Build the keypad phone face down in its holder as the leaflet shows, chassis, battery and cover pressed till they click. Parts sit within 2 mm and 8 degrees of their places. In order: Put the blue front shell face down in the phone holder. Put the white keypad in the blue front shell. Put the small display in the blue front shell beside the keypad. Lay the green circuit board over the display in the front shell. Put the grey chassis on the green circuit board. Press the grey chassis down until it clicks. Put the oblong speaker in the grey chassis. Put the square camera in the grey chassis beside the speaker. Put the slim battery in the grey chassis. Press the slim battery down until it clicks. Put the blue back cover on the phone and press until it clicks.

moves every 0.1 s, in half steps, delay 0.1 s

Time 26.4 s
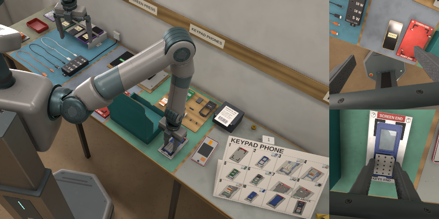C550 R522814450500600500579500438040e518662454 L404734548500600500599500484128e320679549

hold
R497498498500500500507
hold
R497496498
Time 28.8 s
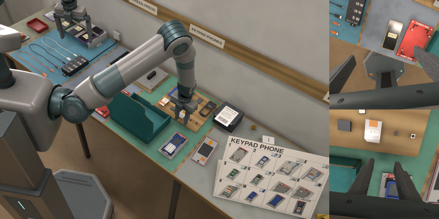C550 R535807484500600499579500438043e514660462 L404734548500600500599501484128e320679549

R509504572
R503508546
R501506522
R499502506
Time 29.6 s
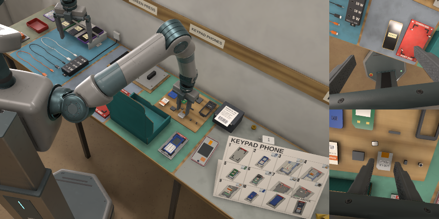C550 R538808502500600500579500438043e514665470 L404734548500600500599500484128e320679549

R499526497
R499532497
R498528499
R498516499
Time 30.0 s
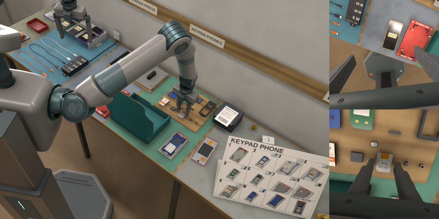C550 R538812502500600499579500438043e515668471 L404734548500600500599500484128e320679549

R497506498501498498500
hold
hold
R498498499
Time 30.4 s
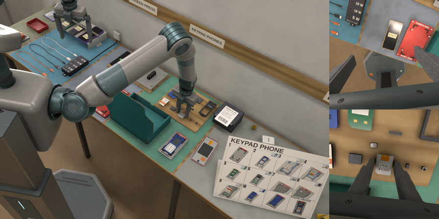C550 R538814502500600500579500439043e516670472 L404734548500600500599500484128e320679549

R498498499500500500489
hold
hold
hold
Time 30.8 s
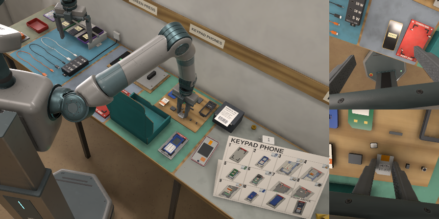C550 R538814502500600500579500439034e516670472 L404734548500600500599500484128e320679549

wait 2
R497484494500490500500
R496470486500474500500
R493460473500446500500
R491462460500420500500
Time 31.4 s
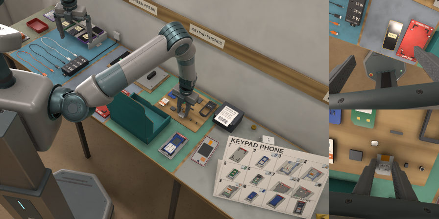C550 R538812501500600500584500446034e516668471 L404735548500600500599500484128e320679549

R489468452500400500500
R488476449500394500500
R488482449500392500500
R487488451500396500500e519502428
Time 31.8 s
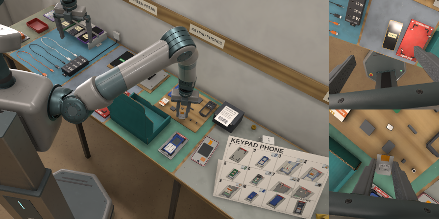C550 R536807493500600500600500501034e518664458 L404734548500600500599500484128e320679549

R487490451500398500500e518508434
R487492451498402499500
R489494455498404499500
R488496456500408500500
